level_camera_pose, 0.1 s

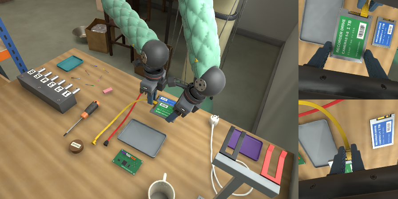R 34 546 520, 0 100 0, 49 0 87, 13. L 114 543 456, -35 91 20, 49 0 87, 69. Camera 660, 3 72 69, 100 -4 0
R509637380500600500549500587013 L529636364465591520549500587069

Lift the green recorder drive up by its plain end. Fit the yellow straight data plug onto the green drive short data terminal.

R508636381499600501549500587000 L528636364464591520549500587055
